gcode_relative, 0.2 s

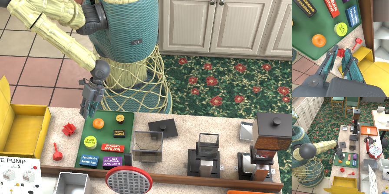R 546 -354 144, 23 -45 -86, 23 -84 50, 22. Camera 1559 -380 1555, -57 17 -80, 33 94 -3

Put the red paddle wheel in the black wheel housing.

G91 G1 X-21.9 Y-33.5 Z-20.1 A-1.1 B2.8 C1.6 S22.0
